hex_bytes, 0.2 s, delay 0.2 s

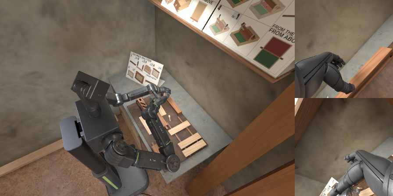R 39 768 668, -15 7 99, 96 26 13, 81, tips 13 -10 103, 18 89 104, 3 90 105, -11 90 102, -24 88 86. L 113 1122 923, 25 96 14, -90 29 -34, 61, tips 13 -3 104, 18 -76 106, 3 -76 105, -10 -77 102, -24 -77 91. Base. Camera 1278, -4 78 62, 100 5 0

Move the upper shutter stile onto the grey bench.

8008037FD80080080000080080080080080080080080080080080080080080080080480C9247F47FF7C93C7800800800800800800800800800800800800800800800800800800
